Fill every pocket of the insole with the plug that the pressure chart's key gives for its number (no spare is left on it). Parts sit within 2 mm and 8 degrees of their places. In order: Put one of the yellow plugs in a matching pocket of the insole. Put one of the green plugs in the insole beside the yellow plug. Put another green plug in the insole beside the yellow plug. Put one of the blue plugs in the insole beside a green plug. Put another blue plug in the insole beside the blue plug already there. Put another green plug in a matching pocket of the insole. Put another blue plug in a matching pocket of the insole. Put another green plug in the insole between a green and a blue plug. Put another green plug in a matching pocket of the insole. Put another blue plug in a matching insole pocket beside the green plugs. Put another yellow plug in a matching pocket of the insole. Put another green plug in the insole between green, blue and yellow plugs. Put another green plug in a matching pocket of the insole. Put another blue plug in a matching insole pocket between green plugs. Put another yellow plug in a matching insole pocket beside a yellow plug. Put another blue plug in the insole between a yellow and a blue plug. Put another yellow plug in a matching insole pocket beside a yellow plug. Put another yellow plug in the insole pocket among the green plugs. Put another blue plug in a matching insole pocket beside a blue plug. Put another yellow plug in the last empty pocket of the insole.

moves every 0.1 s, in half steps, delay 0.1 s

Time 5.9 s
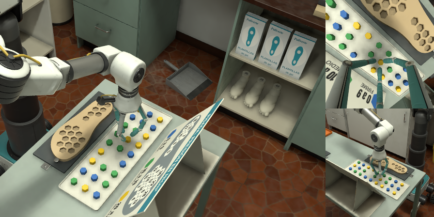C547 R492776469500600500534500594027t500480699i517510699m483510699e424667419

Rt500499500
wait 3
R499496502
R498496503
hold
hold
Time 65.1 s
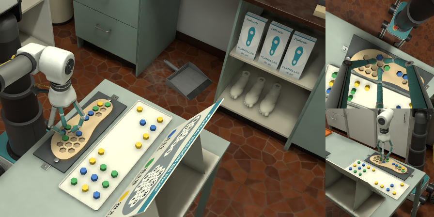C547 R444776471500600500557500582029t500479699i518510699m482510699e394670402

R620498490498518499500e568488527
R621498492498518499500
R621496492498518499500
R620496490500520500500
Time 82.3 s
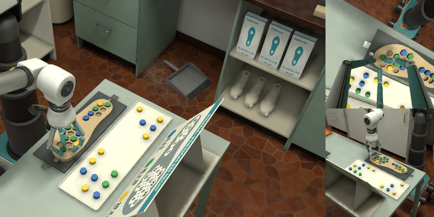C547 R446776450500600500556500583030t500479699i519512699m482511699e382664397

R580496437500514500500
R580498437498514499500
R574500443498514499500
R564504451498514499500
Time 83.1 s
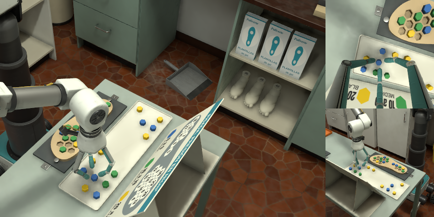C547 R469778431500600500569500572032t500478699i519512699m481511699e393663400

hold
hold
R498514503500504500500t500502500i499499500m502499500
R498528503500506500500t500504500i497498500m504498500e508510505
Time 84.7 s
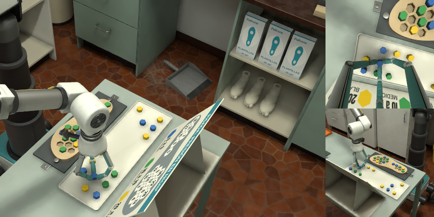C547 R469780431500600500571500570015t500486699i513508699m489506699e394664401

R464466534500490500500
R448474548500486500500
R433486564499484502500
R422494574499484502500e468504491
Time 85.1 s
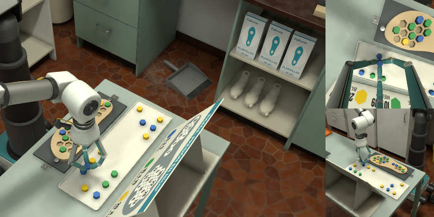C547 R462775437501600500567500575015t500486699i513508699m489506699e390661399

R418498581500484500500e471506493
R416498580500484500500
R422498574502484501500
R432498566502486501500
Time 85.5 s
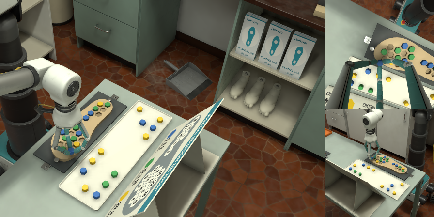C547 R448774451501600499558500581015t500486699i513508699m489506699e385663397

R449502551502486501500
R466506535500488500500
R481506519
R491502511
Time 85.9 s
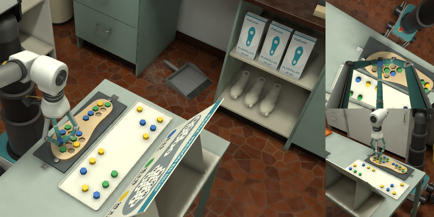C547 R439775459500600500551500586015t500486699i513508699m489506699e383666398

hold
hold
hold
R503506499
R503512499
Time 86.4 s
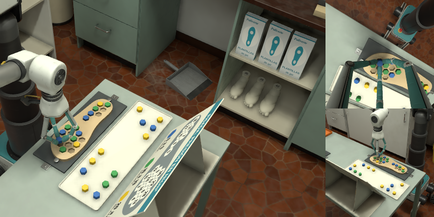C547 R438775460500600500551500586015t500486699i513508699m489506699e382666398

R503516499
R501514503
hold
hold
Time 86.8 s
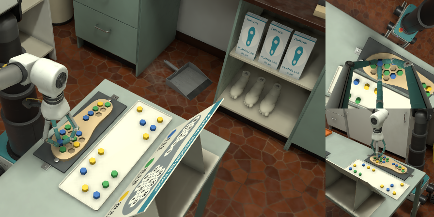C547 R439778459500600500551500586015t500486699i513508699m489506699e383668398

hold
R499500502t500504499i494496498m506496498
Rt500501499i498499499m502499499
Rt500499500i501500500m499500500
Rt500499500i501501500m499501500
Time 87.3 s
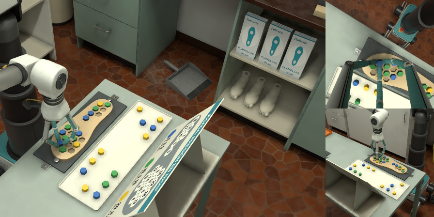C547 R439779459500600500551500586016t500485699i514508699m489506699e383668398

R503488499t500498500i502501500m499501500
R506478494500498500500t500498500i502501500m498501500
R516476479500496500500t500495500i504503500m494503500
R526484462499494502500t500495500i503502500m494504500e496468491
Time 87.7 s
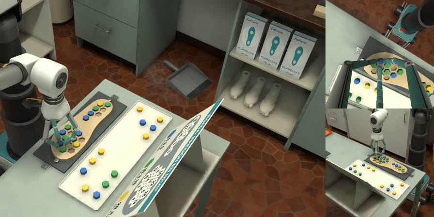C547 R439777458500600500551500586021t500483699i516509699m486508699e383667398

R540490440500494500500
R550496425500494500500i501500500
R555498417500494500500
R557496413500492500500t500499501
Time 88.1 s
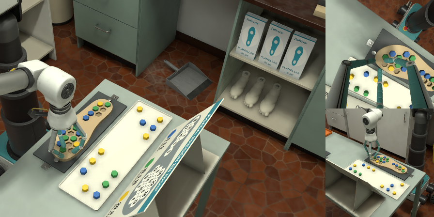C547 R447776447500600500547500588030t500478699i519511699m481511699e382662397

R557496413500492500500
R556498415498494499500e518482502
R552502422498494499500
R546504432498494499500
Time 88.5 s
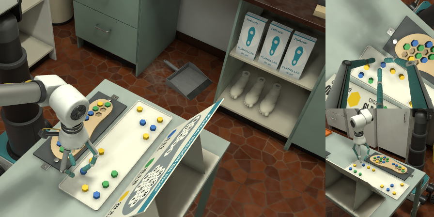C547 R457776431500600501543500590031t500477700i519511699m481511699e384659397

R534508450498494499500
R523510467
R511508483
hold
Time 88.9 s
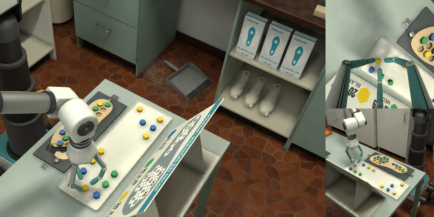C547 R464778421500600500540500592031t500477700i519511699m481511699e388658397

R500498500500498500500
hold
hold
hold
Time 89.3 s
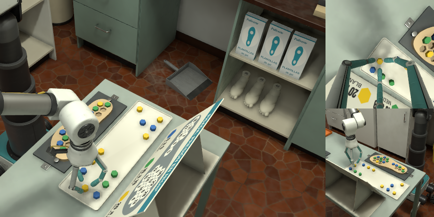C547 R464778420500600500539500592031t500477700i519511699m481511699e388658397

R498514503t500503500i498499500m502499500
R498526503498498499500t500506500i496498500m504497500
R498524503
R498508503500498500500t500506500i496498500m504498500
Rt500506500i497498500m504498500
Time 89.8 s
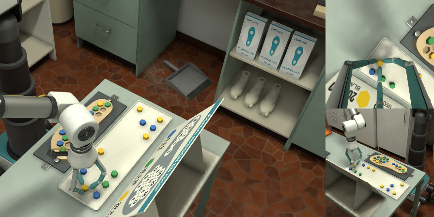C547 R464782420500600500539500592023t500483700i516509699m484509699e389660398

Rt500506500i497498500m504498500
Rt500501500i496498500m504497500
Rt500504498i495497498m504497498
Rt500508497i490494496m509494496
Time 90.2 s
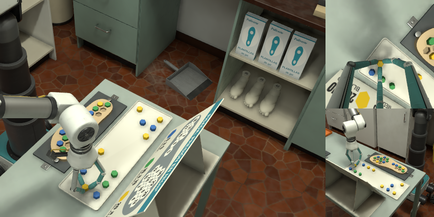C547 R463782421500600500538500592016t500487700i514508700m487508700e389660398

R500496504t500509497i491495496
R500490504
R500480504
R496470510
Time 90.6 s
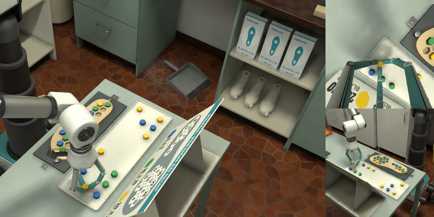C547 R464781421500600500538500592015t500488699i512508699m487507699e389660398

R490464520500504500500
R481468538499506502500
R475476555499508502500e490492496
R467486574500508500500e494498498
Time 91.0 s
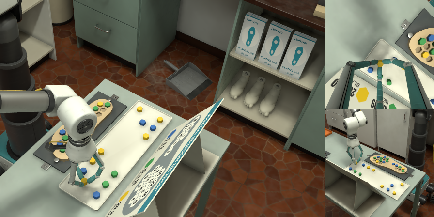C547 R462776424500600500540500592015t500488699i512508699m487507699e387658397

R463494585500508500500
R459496590500508500500
R459498590500508500500
R461498584500508500500i492494497m510495496
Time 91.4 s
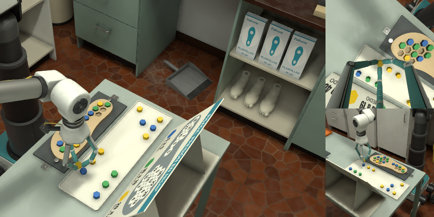C547 R456774438500600500545500589015t500488699i512508699m487507699e386659397

R466500573502508501500
R475502555502508501500
R483506539500506500500
R491504522500504500500
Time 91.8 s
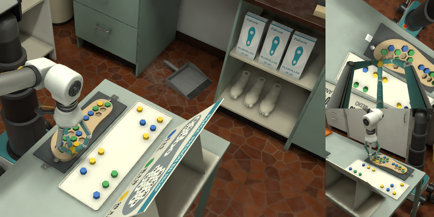C547 R449775451500600500549500587014t500488699i513507699m488508699e387662398

hold
hold
hold
hold
R499504502500502500500
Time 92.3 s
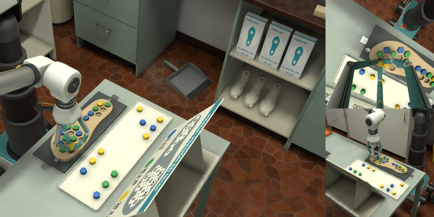C547 R448775454500600500551500586014t500488699i513507699m488508699e387664398

R497512501500504500500
R497516501
R500514500t500507498i491495497m508495497
R502508501
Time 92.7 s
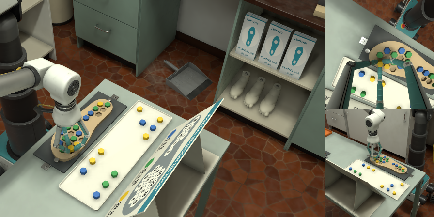C547 R448778453500600500552500585014t500488699i513507699m488508699e387665399

hold
R498500503498500499500
Re499492497
hold
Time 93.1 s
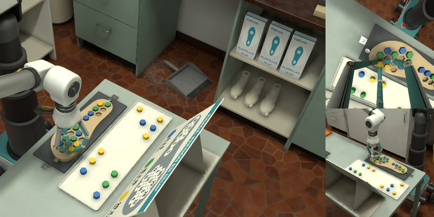C547 R448779453500600500552500585015t500488699i513507699m488508699e387666399

hold
hold
Rt500505498i493497498m506496498
R501500503t500502499i498499499m502499499
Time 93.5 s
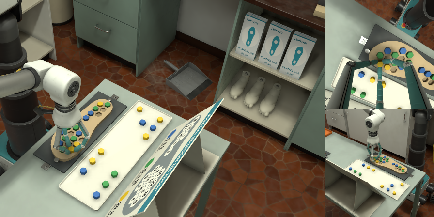C547 R448779453500600500552500585015t500488699i513507699m488508699e388665399

Rt500499500i501500500m499500500
R501496503t500499500i501500500m499501500
R500486500t500498500i502501500m499501500
R502474497t500497500i502501500m498501500
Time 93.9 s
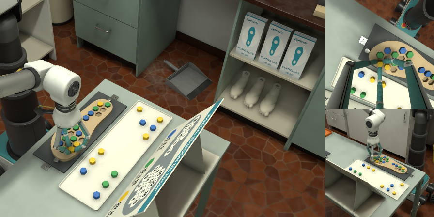C547 R448779453500600500552500585018t500486699i514508699m486508699e388665399

R506468494t500493500i505503500m495503500
R508470491t500493500
R507480493t500495500
hold
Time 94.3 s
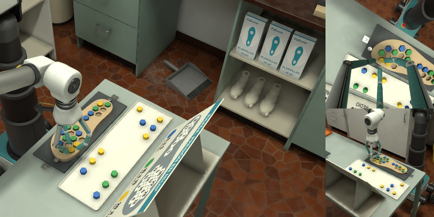C547 R449774452500600500552500585030t500479699i519511699m482511699e387662398

Rm499500500
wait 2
Rt500496501i503502501m497502501
Rt500478505i519511505m482510505
Rt500455505i541524505m459523505
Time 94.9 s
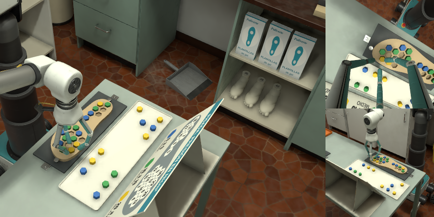C547 R450773451500600500552500585037t500475700i521513700m479513700e387661398

Rt500446501i553531500m446531500
Rt500452495i543525495m456525495
Rt500472494
hold
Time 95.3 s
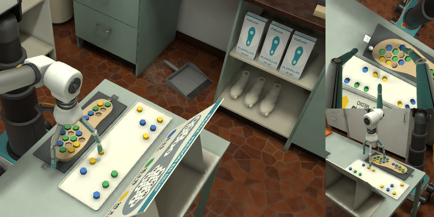C547 R450773451500600500552500585169t500410701i579546701m421546701e387661398

Rt500497499
hold
R500498500500502500500t500507501i496497500m504498500
R501498498500506500500t500513501i491494500m509495500
R505496496500510500500t500512500i491494500m509495500
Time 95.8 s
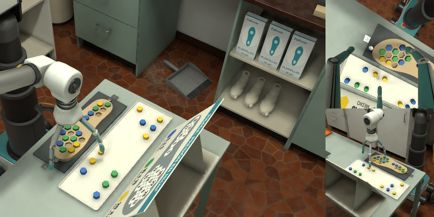C547 R450773451500600500553500585171t500409700i580546700m420546700e387661398

R508496491499512502500t500510499i491495499m509495499
R511498486499514502500t500510499i491495499m509495499
R513498482499516502500t500512500i491495500m509495500
R515498481499518502500t500513500i489494500m510494500
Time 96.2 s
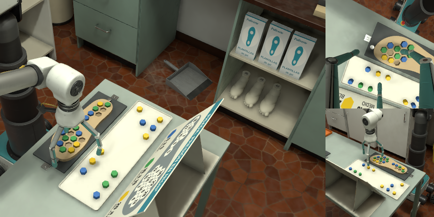C547 R451773449499600499560501580140t500425699i567538699m433539699e387661398

R517498477497516501500t500513500i489494500m511494500
R517498477497516501500t500512500i490494500m510494500
R518498476497516501500t500512500i489494500m510494500
R518500476499516502500t500512500i489494500m511494500
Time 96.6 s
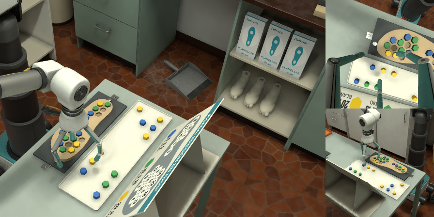C547 R454773444498600499568502573109t500441699i554531699m446531699e388661398

R518502478500516500500t500512500i490494500m510494500
R517506480500516500500t500512494i490494500m511494500
R515510481497516501500t500512484i490494493m510494495
R513516482497516501500t500512474i490494484m510494486
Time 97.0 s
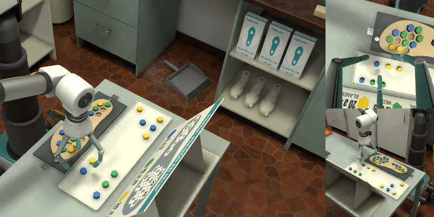C547 R458774439498600499575503566077t500458695i540523699m459523699e388662398

R511526486497516501500t500512476i490494473m510494475
R509532489499516502500t500511485i490495476m510494474
R507536493499516502500t500508494i491495485m509495483
R505536496498516499500t500502499i497498495m507496493e510514506
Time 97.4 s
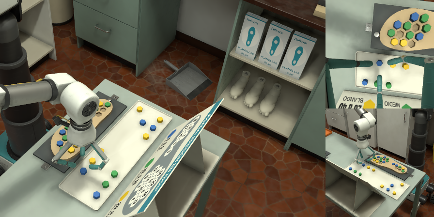C547 R460780436496600498581504558042t500474668i525514670m475514671e390664399

R503532499498516499500t500502500i498498499m502499499e506516506
R499522502498514499500t500501500m501500500e502512504
Rt500504498i495497498m503498498
Rt500501500i499500500m501500500
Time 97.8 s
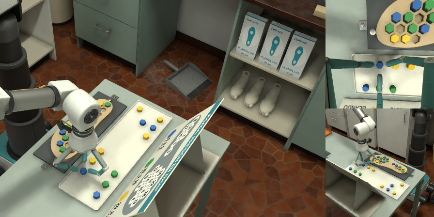C547 R460785436496600498587505550035t500477667i521512667m479512667e392667401

R499498502t500502499i497499499m503498499
Rt500499501i500500501m500500501
Rt500499501i500500501
R499506502499498502500t500504501i497498501m503498501
R499518502499496502500i496498500m504498500
R499522502500494500500t500505500i496497500m504498500
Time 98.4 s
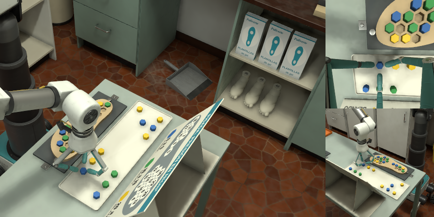C547 R460786436496600498587505550029t500479667i519511668m482511667e392668401

R499512502500496500500t500505500i496497500m504498500
Rt500505500i496498500m504498500
Rt500505500i496498500m504497500
Rt500501500i499500500m500499500
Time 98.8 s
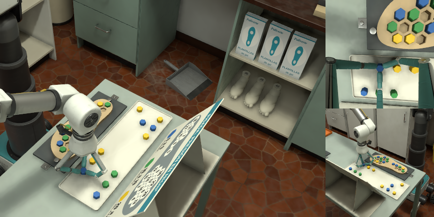C547 R460789436496600497585505552016t500486667i513507668m487508667e393669401

Rt500502498i496498498m503498498
Rt500503497i495497497m505498497
Rt500504498m506497497
R498494503m505498498
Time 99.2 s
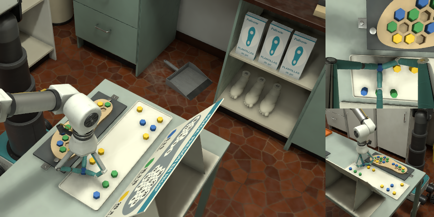C547 R460789436496600497585505552013t500488666i511507667m488507667e393669401

R498488503t500504499i495497498m505497498
R496476507500496500500t500504498i494497497m506496497
R493466515500490500500t500505497i493496496
R485462528500482500500t500506497m507495496
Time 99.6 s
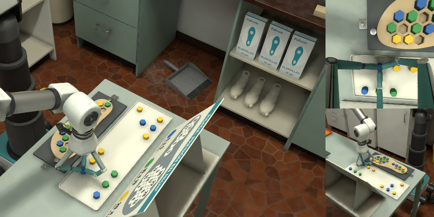C547 R460787436496600497585505552012t500489667i511506667m488507667e393668401

R472468544500474500500t500506496i492495495m508495495
R460478560500466500500
R452488576500464500500
R451494581500464500500e503504502
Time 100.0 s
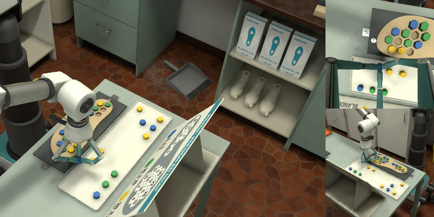C547 R455781443496600497576505564012t500489666i511506667m488507667e391666400

R452498576500464500500
R462500561500466500500
R471504546502470501500
R482504529502478501500
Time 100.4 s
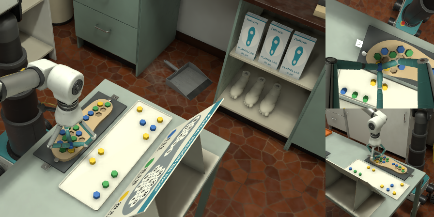C547 R447781456497600496560505580012t500489666i511506667m488507667e392667400

R490504515
R497500508500494500500
hold
hold
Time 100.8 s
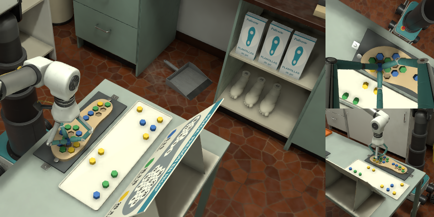C547 R445782459497600496551504586012t500489666i511506667m488507667e393668401

hold
R502504501
R502512501
R501518503t500507496i491495495m509494495
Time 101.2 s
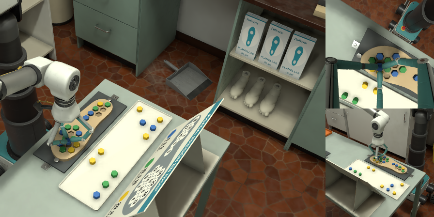C547 R445782459497600496551504586012t500489666i511506667m488507667e393668401

R501516503
R499510502
R499504502
hold
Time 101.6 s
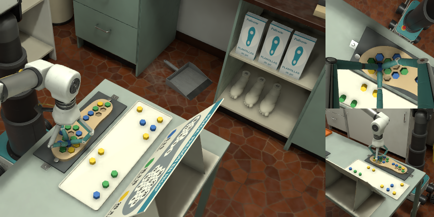C547 R445785459498600496551504586012t500489666i511506667m489507667e393670402

hold
hold
Rt500506497i493496496m506496496
R501500503t500502499i498499499m502498499
Rt500499500i501500500m499500500
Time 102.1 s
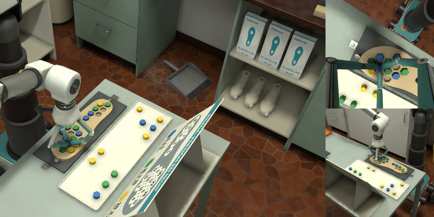C547 R445786459498600496551504586012t500489666i511506667m488507667e393670402

R501498503t500498500i501501500m499501500
R503488499498496499500t500498500i502501500m498502500
R507478497497492501500t500494500i505503500m495503500
R520480487499488502500t500491501i507504500m493504500
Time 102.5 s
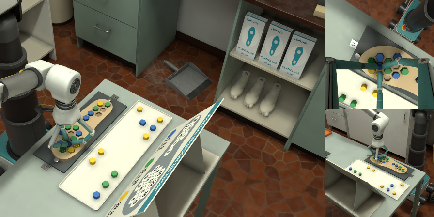C547 R446785459498600496549505587016t500486666i513507667m487508667e393670402

R537488479500484500500
R558494464500482500500e522474502
R571498455500480500500e530472505
R574502454500480500500
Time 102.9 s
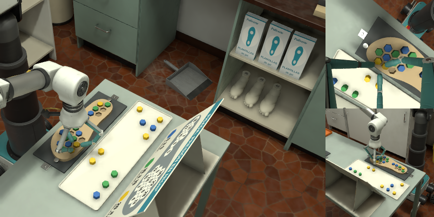C547 R453783454498600496540505591032t500478667i519511667m481511667e396667402

R565506461500482500500
R550508470498484499500
R534510479498486499500
R517508492500490500500
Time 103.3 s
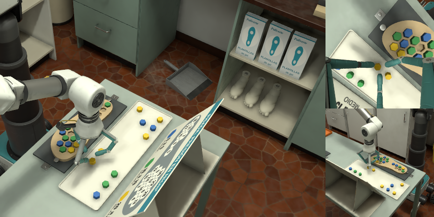C547 R465784446498600495530505595032t500478667i519511667m481512667e402664404

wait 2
R499498502
hold
R499500502t500502500i498499500m502499500
R499512502498498499500t500504500i496498500m504498500
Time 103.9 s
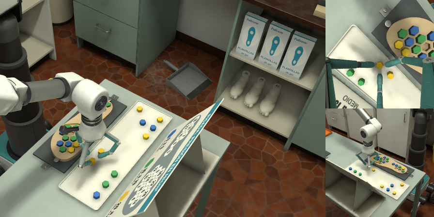C547 R466785446498600496527505596032t500478667i519511667m481512667e404664405

R497524501498494499500t500504500
Rt500504500i496498500m504498500
Rt500504501i496498501m504497501
Rt500504501i496498501
